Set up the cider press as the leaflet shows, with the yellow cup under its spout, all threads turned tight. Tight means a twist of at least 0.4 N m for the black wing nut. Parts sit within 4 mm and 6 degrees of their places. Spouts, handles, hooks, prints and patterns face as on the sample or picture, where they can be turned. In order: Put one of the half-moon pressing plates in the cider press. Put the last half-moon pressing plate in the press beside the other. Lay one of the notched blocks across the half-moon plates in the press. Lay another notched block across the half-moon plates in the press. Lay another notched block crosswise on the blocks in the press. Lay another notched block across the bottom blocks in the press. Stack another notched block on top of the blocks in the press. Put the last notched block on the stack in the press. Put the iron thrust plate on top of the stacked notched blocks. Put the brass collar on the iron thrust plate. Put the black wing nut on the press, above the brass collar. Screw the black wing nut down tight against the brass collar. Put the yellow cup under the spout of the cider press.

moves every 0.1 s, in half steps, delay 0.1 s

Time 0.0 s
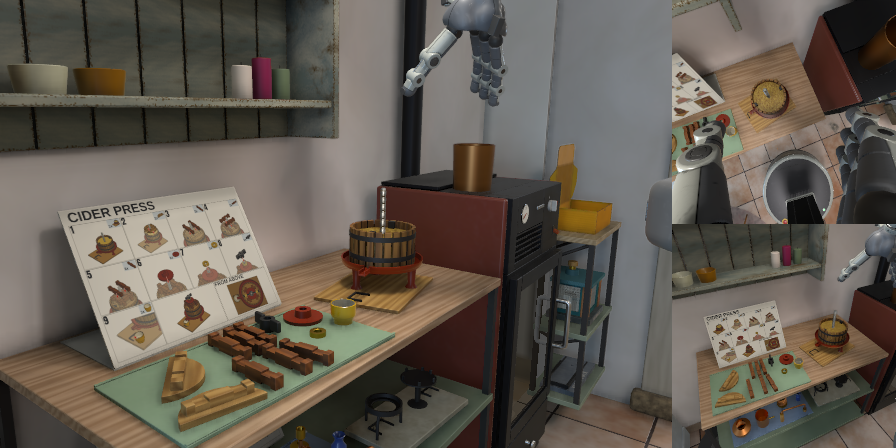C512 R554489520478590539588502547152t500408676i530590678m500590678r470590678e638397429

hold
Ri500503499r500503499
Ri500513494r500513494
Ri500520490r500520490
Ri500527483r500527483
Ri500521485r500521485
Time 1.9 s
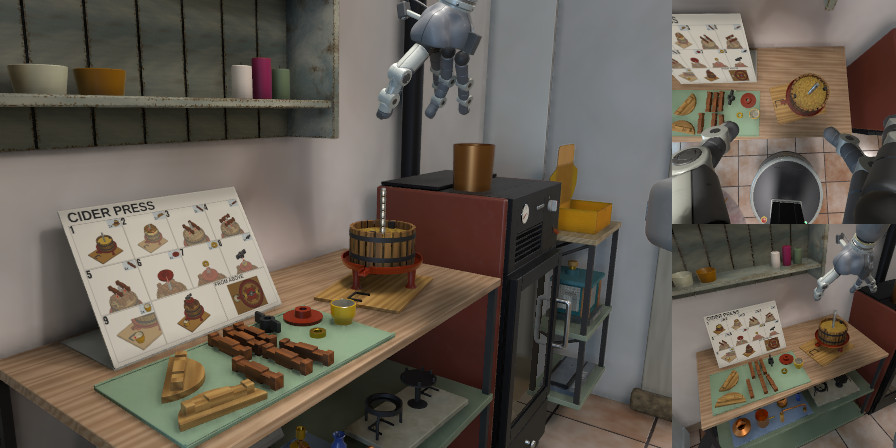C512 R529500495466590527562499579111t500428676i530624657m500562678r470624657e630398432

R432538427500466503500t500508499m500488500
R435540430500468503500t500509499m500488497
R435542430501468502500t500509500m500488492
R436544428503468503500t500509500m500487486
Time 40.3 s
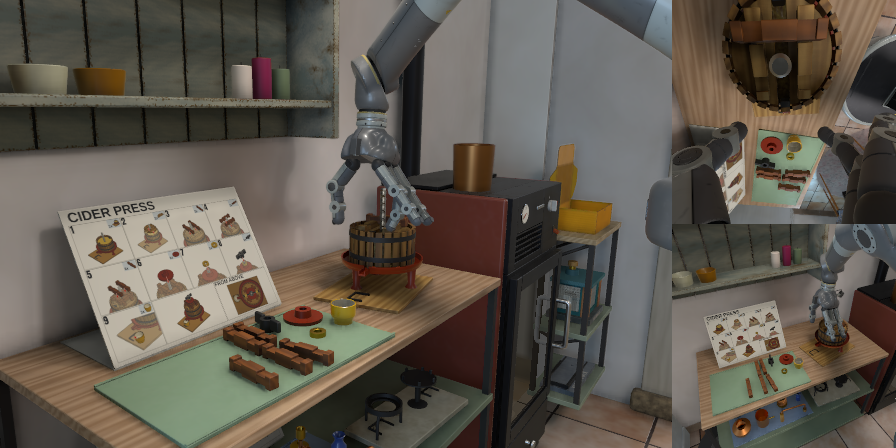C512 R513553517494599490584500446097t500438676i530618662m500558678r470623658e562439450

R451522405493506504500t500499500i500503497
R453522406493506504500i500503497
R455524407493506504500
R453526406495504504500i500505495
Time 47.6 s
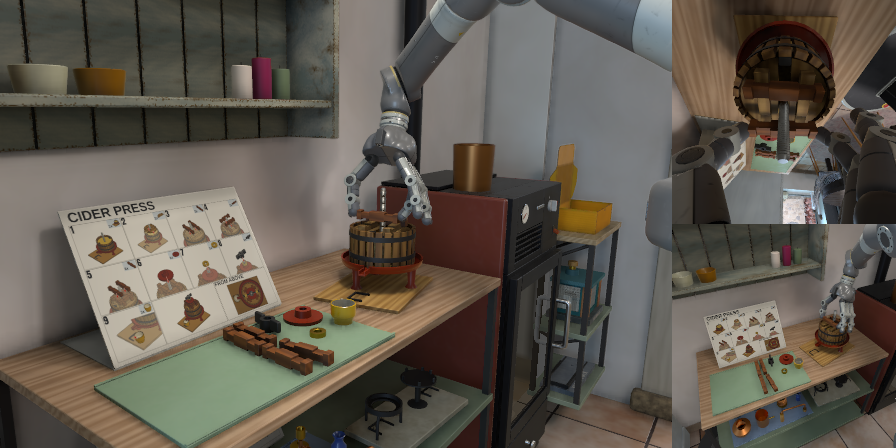C512 R523551534484593467589499454086t500443676i530595676m500552678r470595676e571446476

R500512500
R500514500
R500514500
R500510500
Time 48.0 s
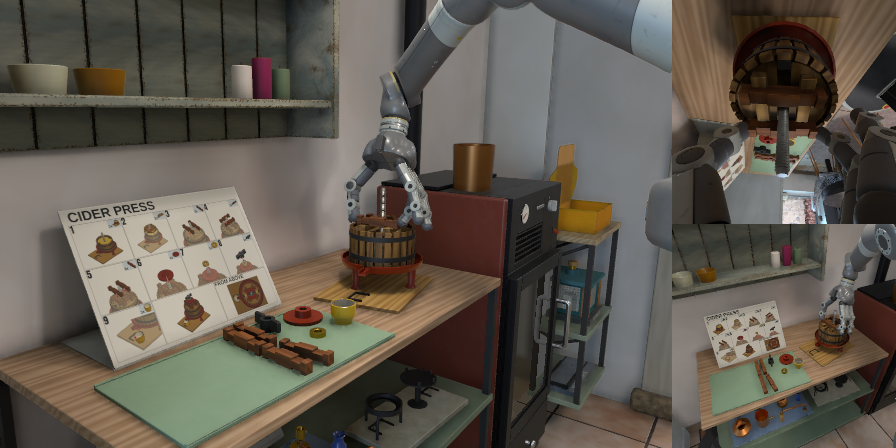C512 R523554534484593467589499454086t500443676i530595676m500552678r470595676e570447476

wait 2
Rt500512499m500481498
Rt500504500m500494500
R500500500t500499500m500501500
Rt500498500m500502500
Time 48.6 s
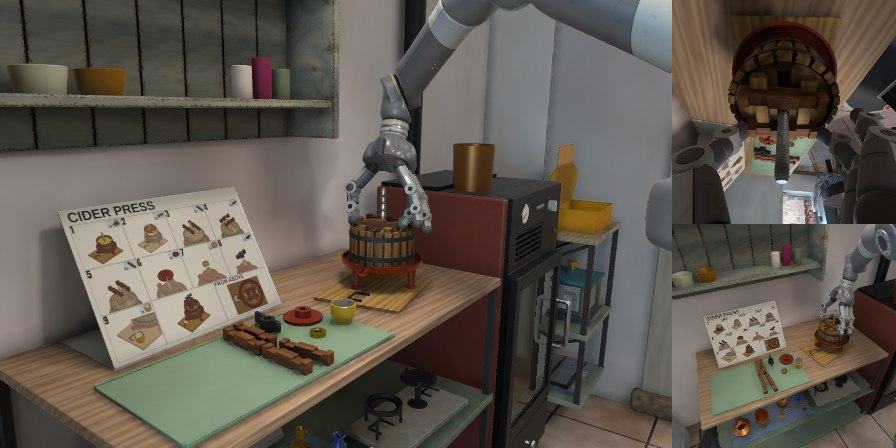C512 R523555534483593467589500454088t500442676i530595676m500553678r470595676e570447476

Rt500497501m500503500
Rt500497501
hold
R500500500t500498500
hold
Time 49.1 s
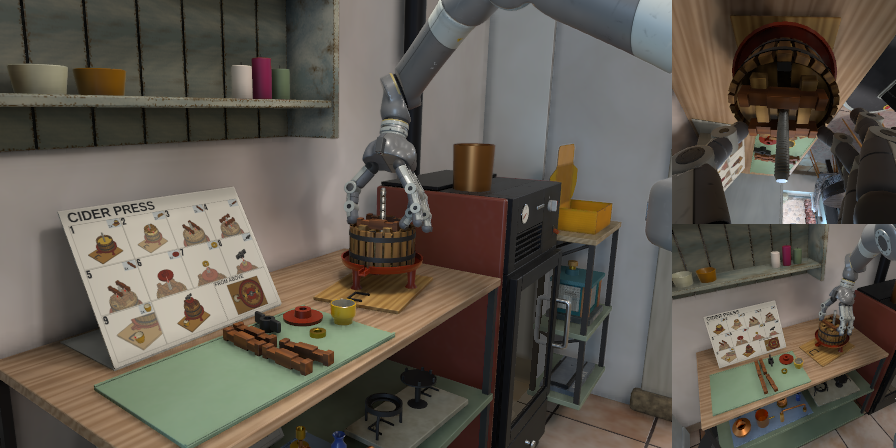C512 R523555534483593467589499454094t500439677i530595676m500556678r470595676e570447476

hold
R499496498
R497480490500502500500
R492468478502504499500t500490500i500530481m500505500r500530481
R480478449503506497500t500498500
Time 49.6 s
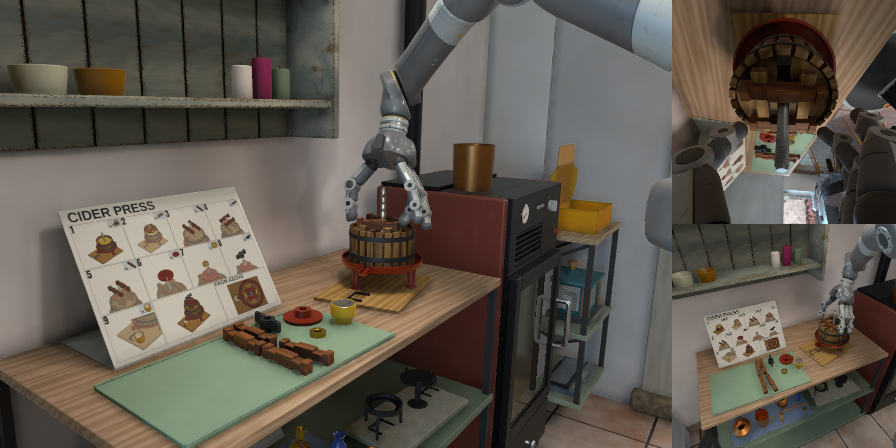C512 R522551532483593468588499453098t500436676i530602673m500557678r470602673e570444473

R468498422503506497500t500492500i500521485m500498500r500521485e481472435
R462510406502506499500t500494499i500508494m500502500r500508493e479476429
R461514402502506499500t500503499
R464520402502506499500t500503500i500501500m500496500r500501500
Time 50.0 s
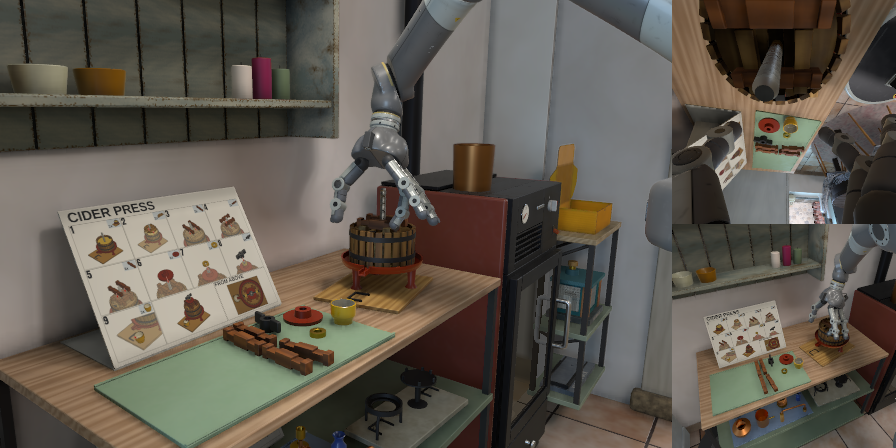C512 R515552515483594470586499449107t500429676i530623658m500559678r470624658e567439462

R464524402502504499500t500510501i500494505m500485500r500494505
R464526402502504499500t500504500i500499500m500498500r500499501
R463526405503506497500i500503497m500507500r500503498
R465528404503506497500i500507494r500505496
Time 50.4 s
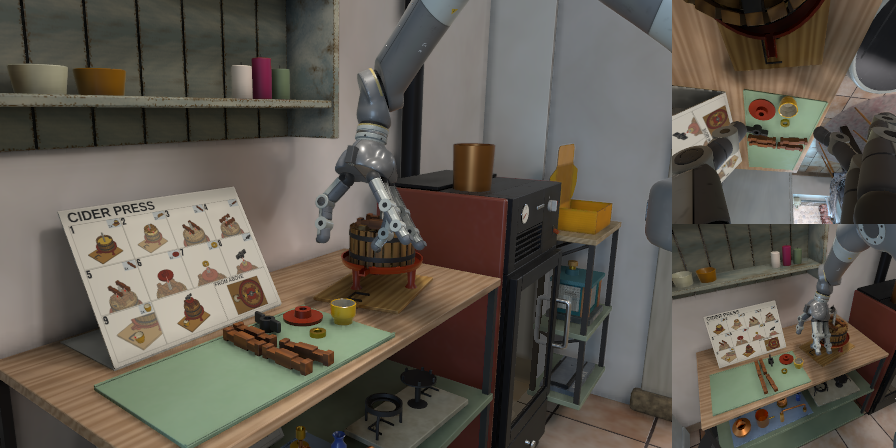C512 R507557494482594472584499445093t500437677i530618663m500553678r470619662e564436447

R465530404503504497500r500504497
R463532405503504497500i500504496
R463532405503504497500i500502498
R465534404503504497500
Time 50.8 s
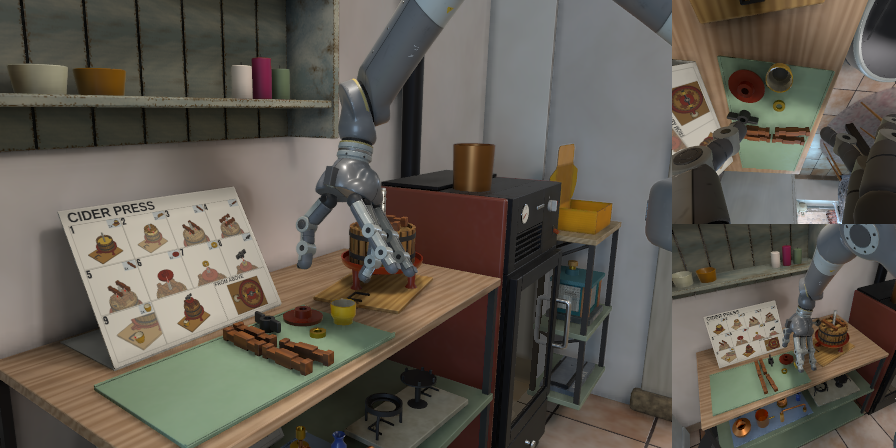C512 R499564472483595475581499442101t500437676i530623659m500561678r470624657e561436433

R466534405503506497500i500503497
R468536407505506496500
R465536406505506496500
R466536408505506496500
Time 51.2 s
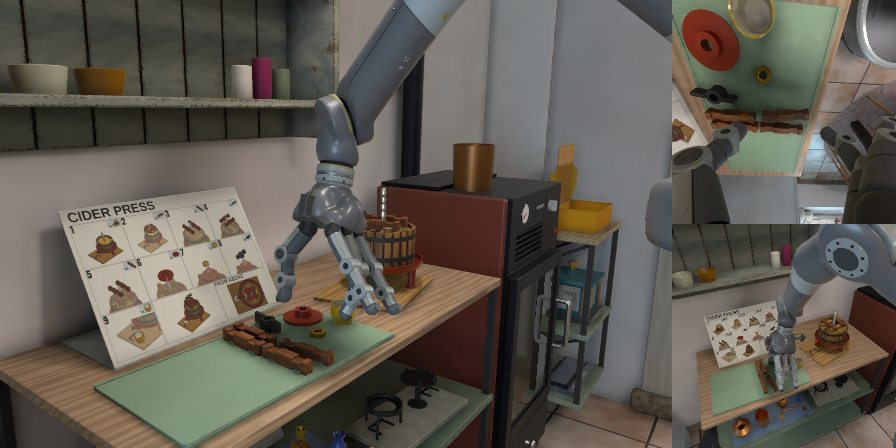C512 R491572451485596478579499438101t500437676i530622659m500561678r470624658e559440419

R468534414506506495500
R474528427505504496500i500504496
R482520445504504499500
R492510472
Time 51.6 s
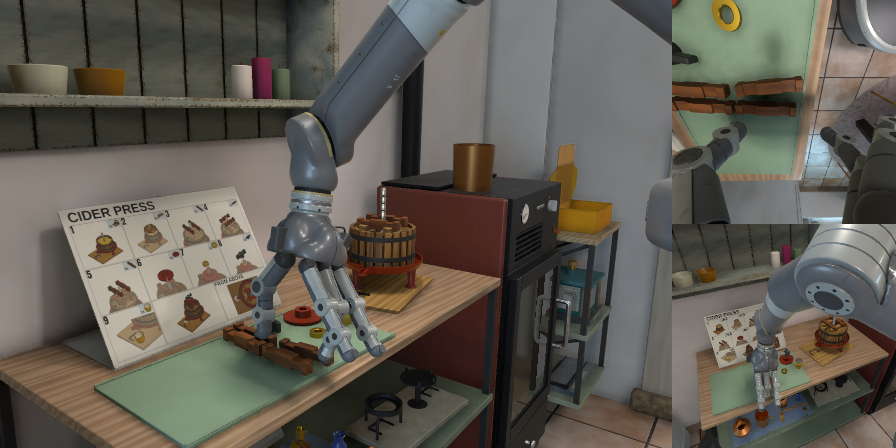C512 R485579434487598483576498435101t500437676i530622659m500561678r470624658e557447406

hold
hold
R500498500
hold
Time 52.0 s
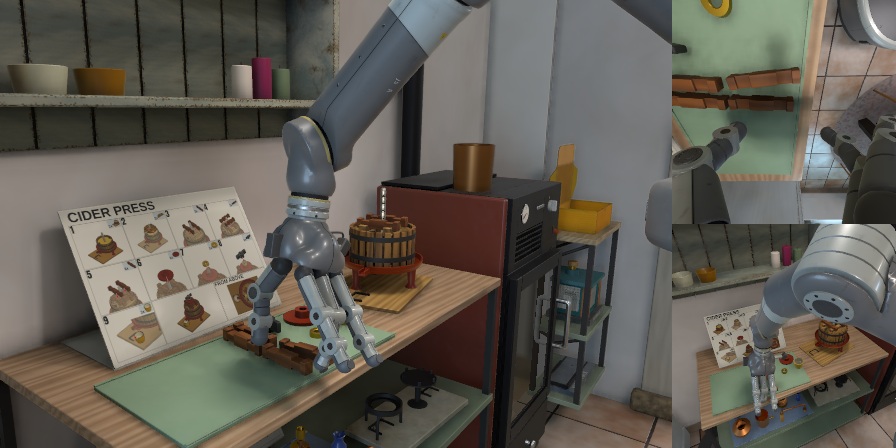C512 R484580432487598484575499434101t500437676i530622659m500561678r470624658e557448403

hold
R500516500
R500532500
R501534502
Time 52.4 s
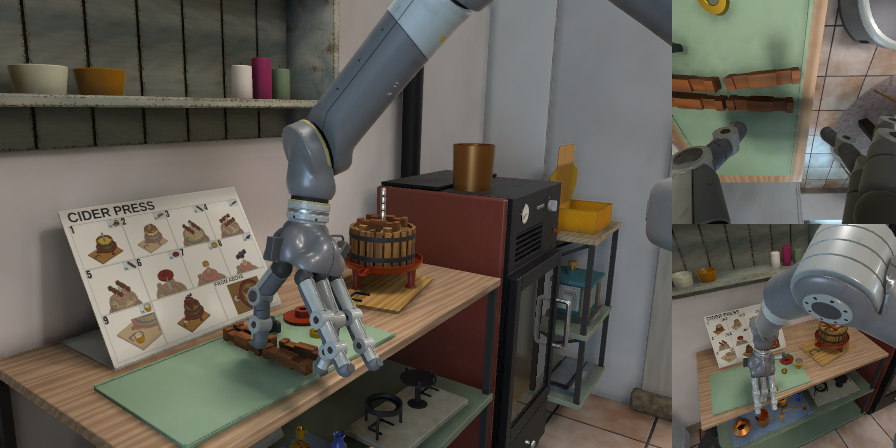C512 R484582431487598484576499435101t500437676i530622659m500561678r470624658e556449403

R502524506500502500500
R503512510500504500500
R506504513500506500500
R509500516500508500500
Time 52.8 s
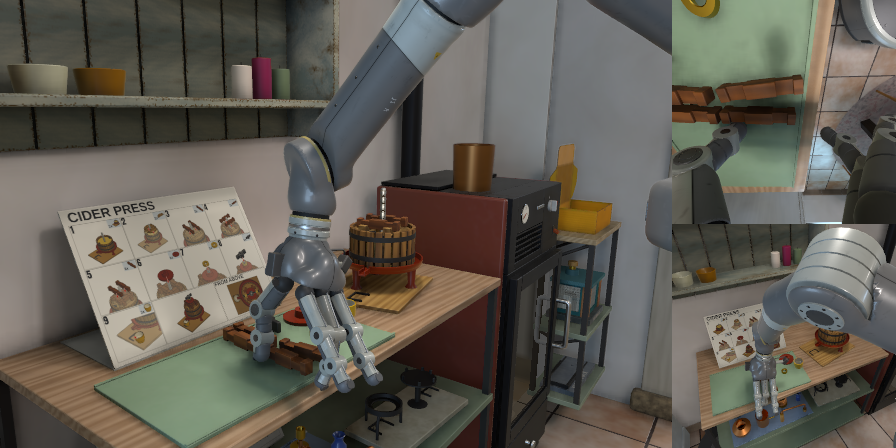C512 R485587433487598484574499433101t500437676i530622659m500561678r470624658e554453404

R511498519500510500500
R514500520500510500500
R514500517500510500500
R515500514500510500500
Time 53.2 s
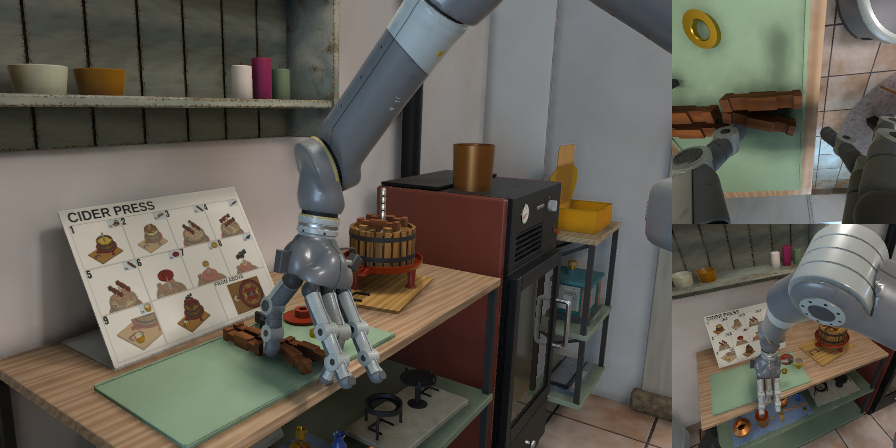C512 R487587437486598485569499428101t500437676i530622659m500561678r470624658e555452405

R515500511500508500500
R509500508500506500500
R507498505
R503494500
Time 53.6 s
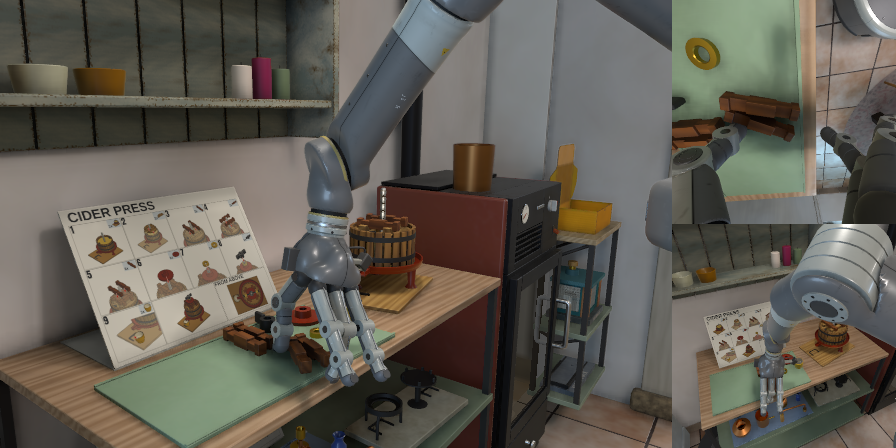C512 R490587439485598485565499424101t500437676i530622659m500561678r470624658e555450405

R497488497500498500500
R496478498
R497468500
R502468511500502500500
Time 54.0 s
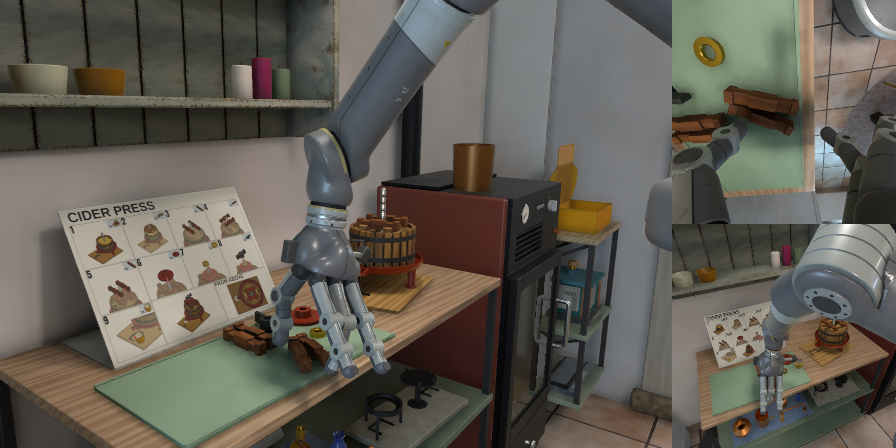C512 R489583439485598485566499424101t500437676i530622659m500561678r470624658e556449405

R508476528500506500500
R511486543500510500500
R512492551500510500500
R510496539499508498500
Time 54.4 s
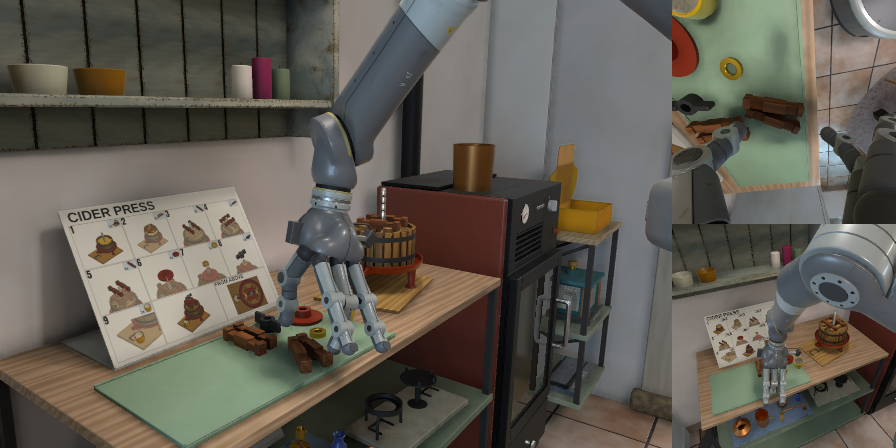C512 R491579446484598486562499421101t500437676i530622659m500561678r470624658e558445407

R505498525499506498500
R502500511
hold
hold
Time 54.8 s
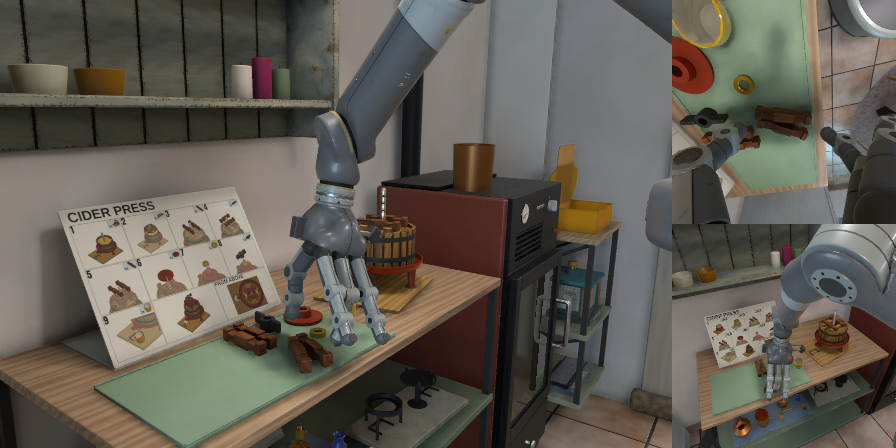C512 R492578451484598486559498419101t500437676i530622659m500561678r470624658e557445410

hold
R503504500497504508500
R504508499492510515500
R506516500487512519500
R503526500487512519500t500504500i500503498m500496500
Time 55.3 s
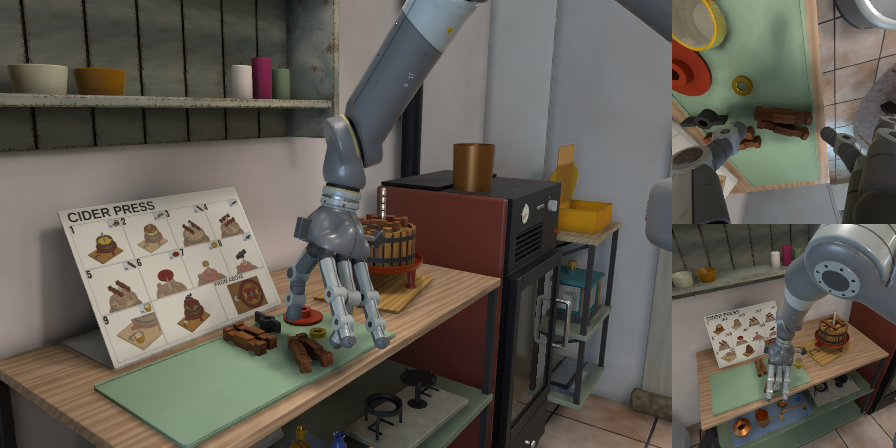C512 R492580450476596483555499416101t500437676i530622659m500561678r470624658e558443415

R503536500492508512500t500505500m500495500
R503538500
R502524499m500495500
R500506500t500497500m500495500
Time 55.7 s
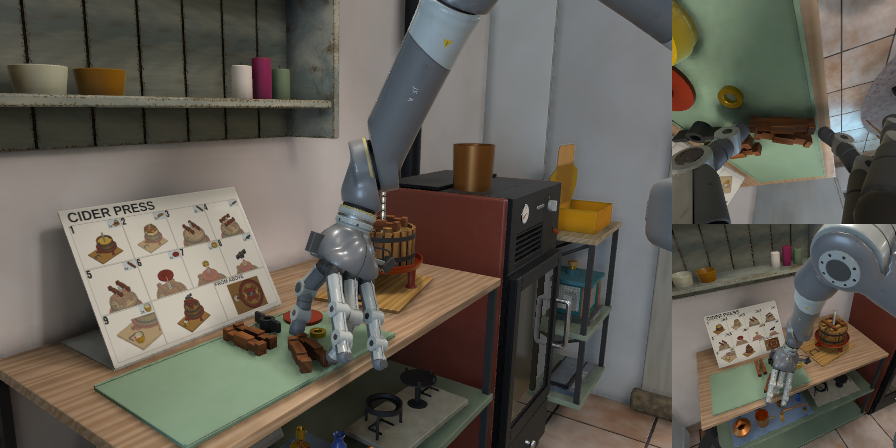C512 R493586450469593480551498414094t500440676i530624657m500557678r470624658e556445419

Rm500495500
Rm500495500
Rm500495500
Rm500499500
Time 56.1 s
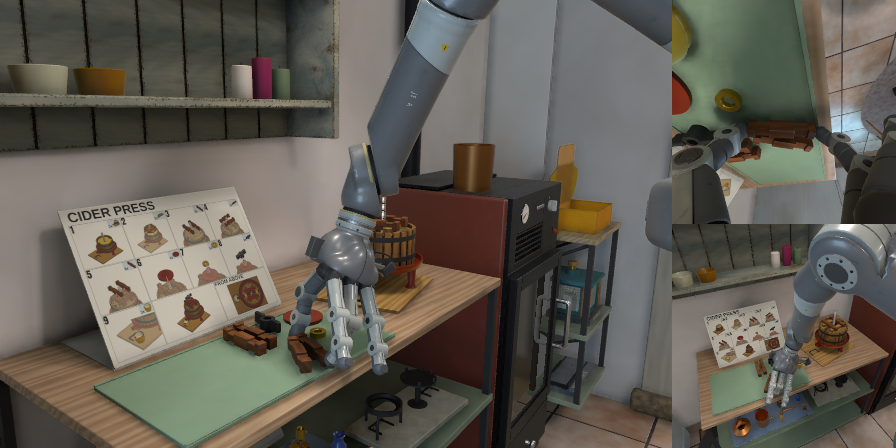C512 R493587450469593480551498414091t500438676i530625657m500552678r470624658e556445419

Rt500508500i500498502m500493499r500499500
Rt500515500i500493506m500484498r500496503
R500492500t500519499i500493506m500477496r500493506
R500484500t500517499i500492506m500477497r500493505
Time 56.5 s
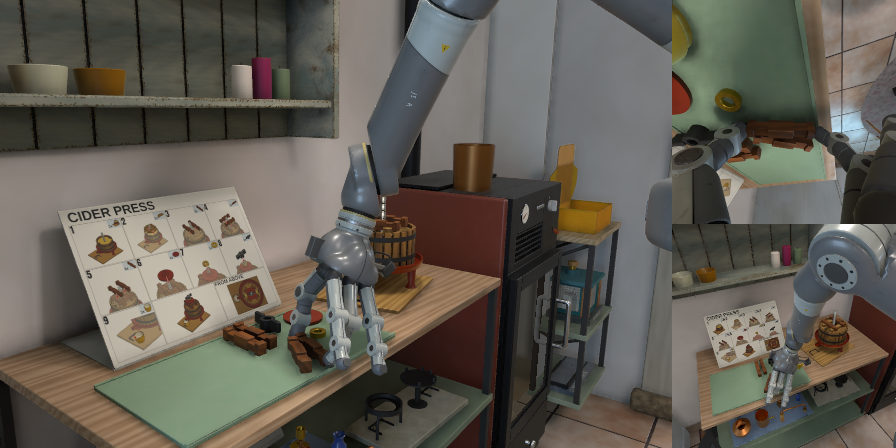C512 R493587450469593480551498414088t500439676i530622659m500550678r470619662e556445419

R500472500t500518499i500492506m500475496r500494504
R500462500t500517499i500492506r500495504
R500458500i500492505r500492505
R501460502i500492505
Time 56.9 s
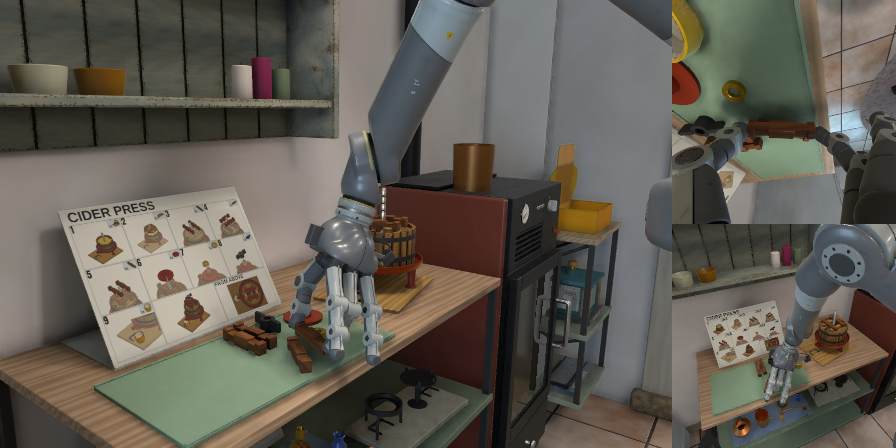C512 R493581450469593480551499414086t500441676i530613667m500550678r470611668e558441418

R500476500i500492505
R500492500i500492505r500496502
R500500500i500492504r500495502
hold
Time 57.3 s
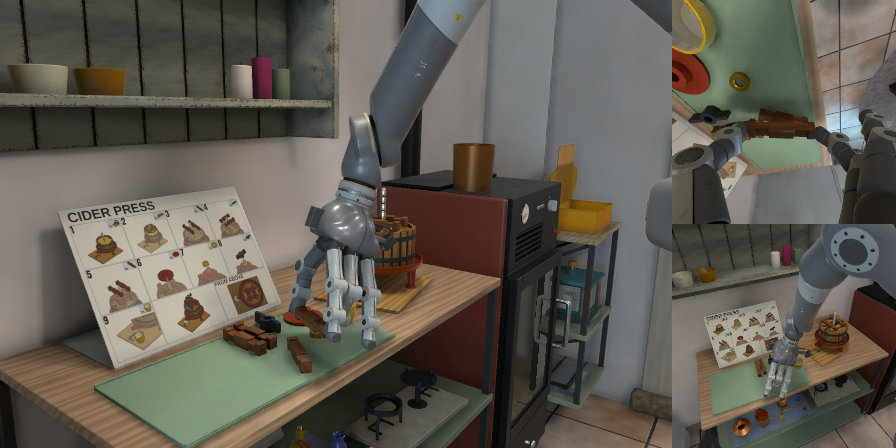C512 R493576450469593480551498414086t500441676i530603673m500550678r470604672e560438418

R501496504500502500500r500495502e499502493
R504482523500512500500i500497501r500494502
R508466546500520500500
R510454567500526500500
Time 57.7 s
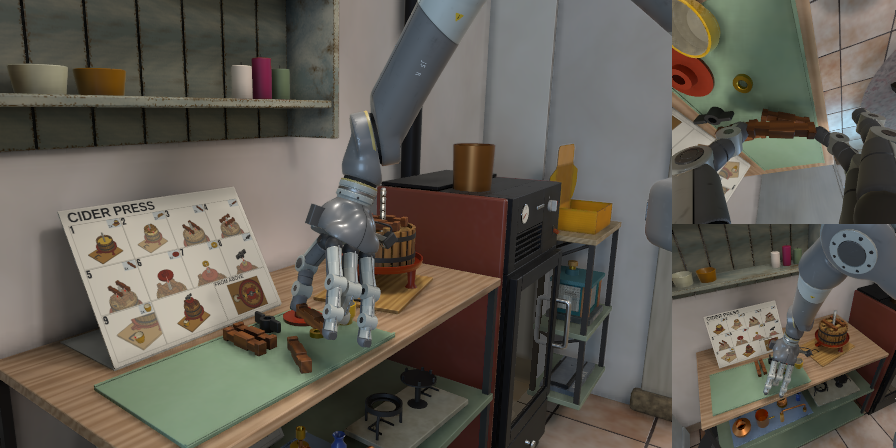C512 R493574452468593481548499412086t500441676i530597675m500550678r470597675e561437417

R512450582500528497500
R511450590502528496500
R511454593502526496500
R511458593502526496500
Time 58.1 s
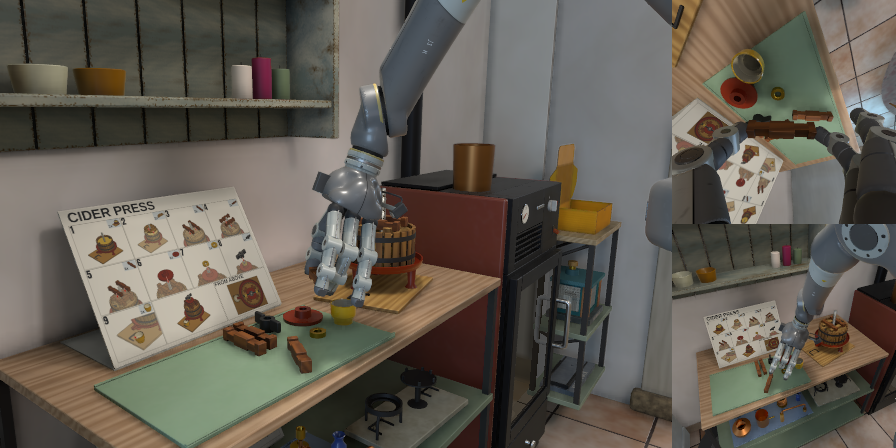C512 R495564470466593488529498404086t500441676i530595676m500550678r470594676e564433420

R511460593502526496500
R514464593502526496500
R514466596500526497500e482522513
R517468596500526497500e466546497
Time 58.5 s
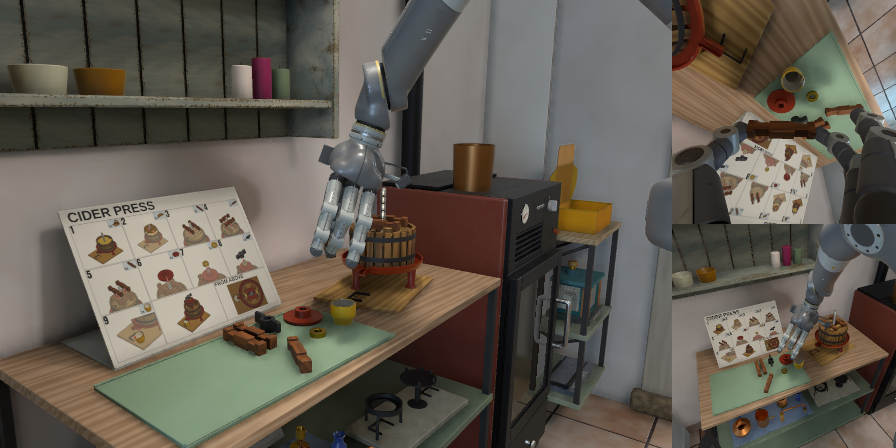C512 R498555491467594496509499400086t500441676i530595676m500550678r470594676e563433425

R518470595500526497500e457562492
R521474595500526500500e457568500
R525478597501528502500e460572508
R532482596503528503500e465570517
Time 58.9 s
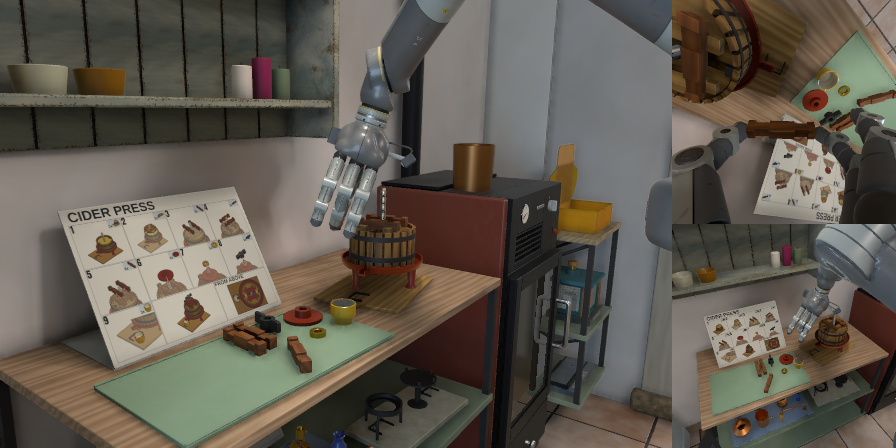C512 R503547515469595503486498401086t500441676i530595676m500550678r470594676e553450426

R538486594504528507500e470566523
R547498586503528510500e478552527
R554506575503526510500e488534529
R551514554504520507500e493522519
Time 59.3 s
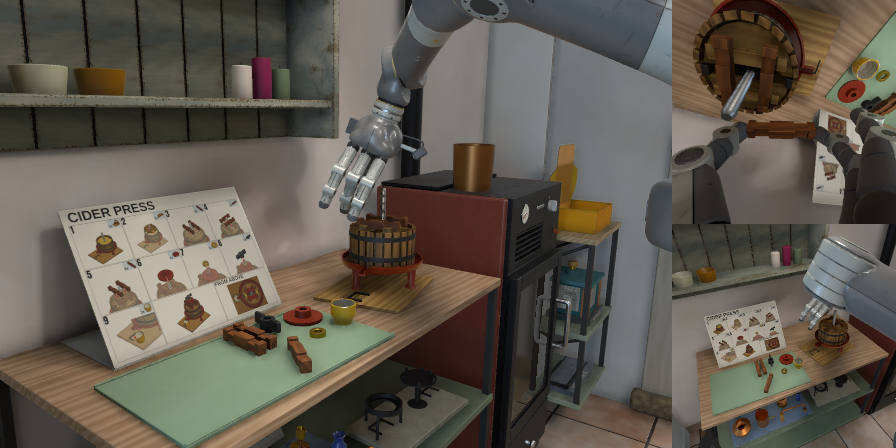C512 R511545533466594510467498406086t500441676i530595676m500550678r470594676e548459430

R543518532504514505500
R525512513
hold
hold
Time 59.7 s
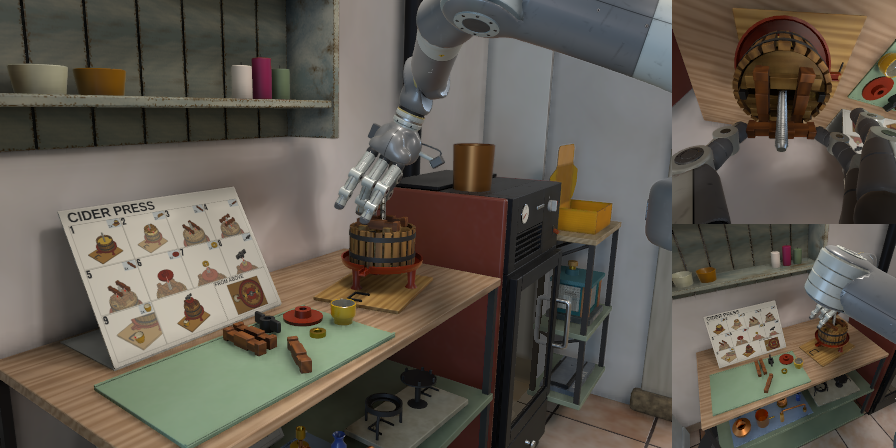C512 R520548541464592516457498410086t500441676i530595676m500550678r470594676e548463434

R499500498500502500500
hold
hold
R503504500500496500500
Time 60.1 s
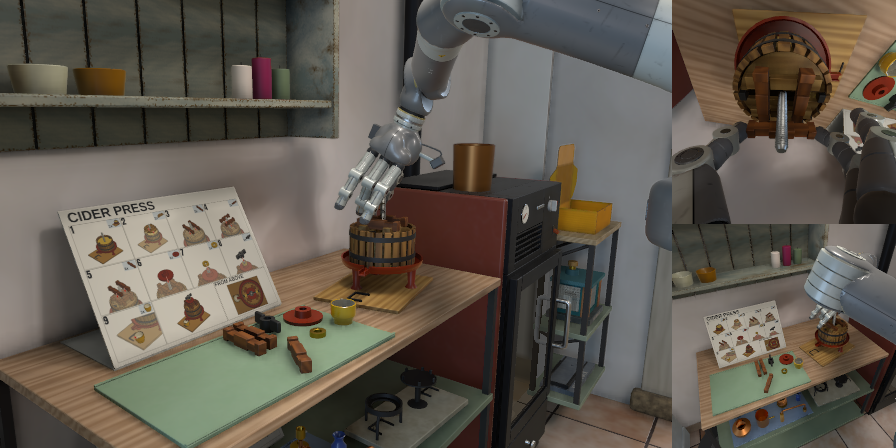C512 R520548541464592516456498410086t500441676i530595676m500550678r470594676e547463434

R504508502499494498500
R503510503
R500512500
R500514497
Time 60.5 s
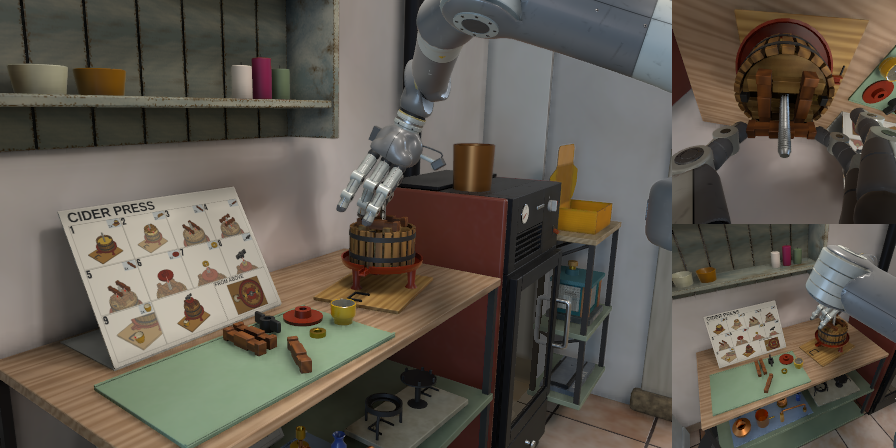C512 R520550541464592515458498409086t500441676i530595676m500550678r470594676e548463435

R500516500
R500510500
hold
hold
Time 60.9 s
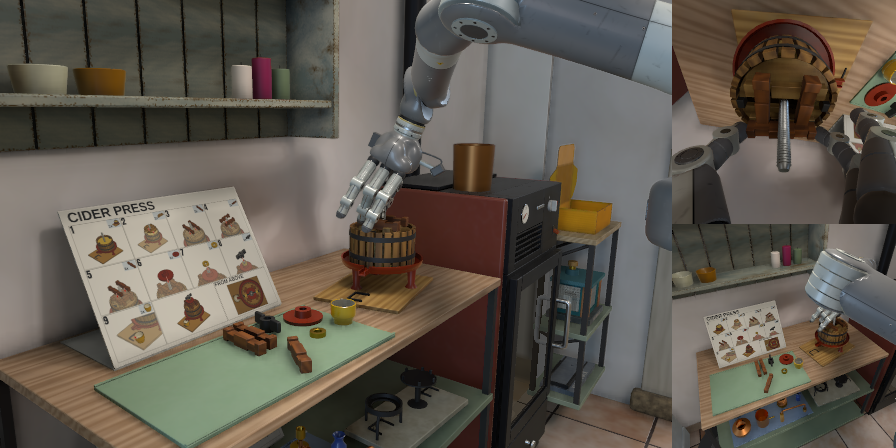C512 R520553541464592515458498409086t500441676i530595676m500550678r470594676e547464436

hold
Rt500508500m500487499
Rt500501500m500499500
Rt500499500m500501500
Rt500498500m500503500
Rt500497500m500503500
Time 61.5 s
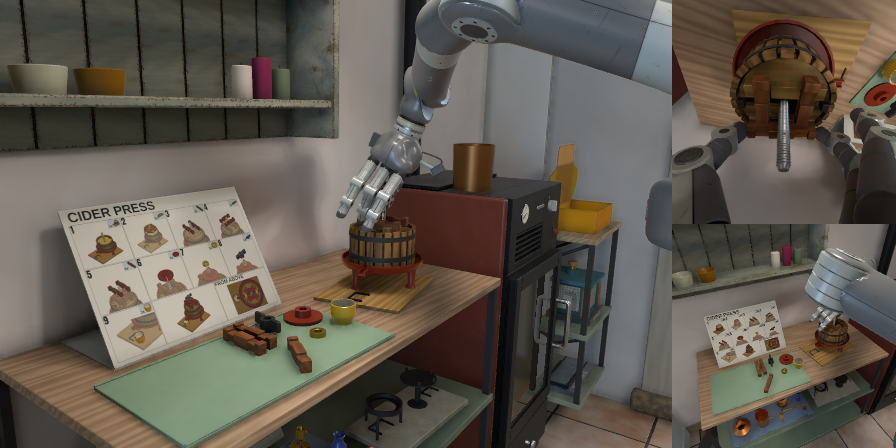C512 R520553541464592515458498409091t500439676i530595676m500553678r470594676e547464435

Rt500497500i500502499m500503500r500502499
Rt500496500i500505497m500504500r500506498
Rt500495500i500515492m500509500r500517491
Ri500517490r500520489
Rt500498500i500520487r500519488
